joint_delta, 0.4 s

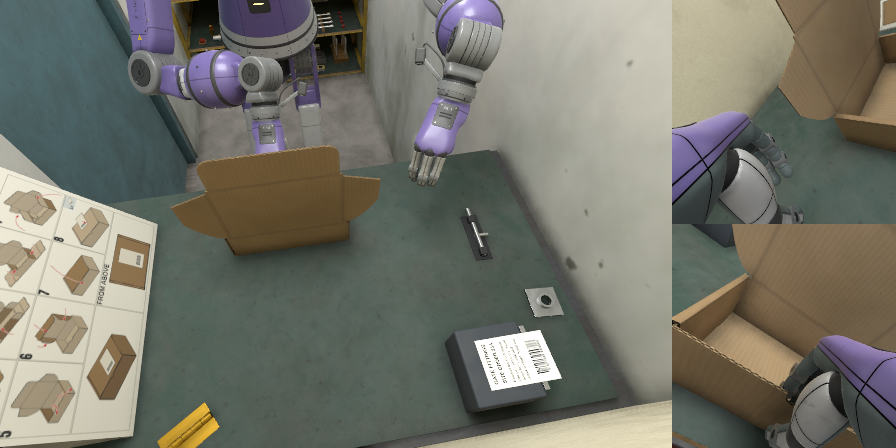R joints 46 14 -62 105 0 -90 63, 440 26 909, 5 0 -100, 100 -1 5, 17, tips 15 30 124, 21 61 126, 4 63 125, -12 64 122. L joints 49 52 -25 90 69 -66 -15, 534 310 1015, 4 -3 -100, -87 50 -5, 30, tips 15 -25 124, 21 -69 125, 4 -70 126, -12 -70 121. Torso joints 516. Base. Camera 979 122 1557, -53 2 -85, 8 100 -3

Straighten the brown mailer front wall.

R496502498493497511501485t500507500i500490499m500492500r500492500 L500500500500500500500499t500500500i500500500m500500500r500500500 B500500500
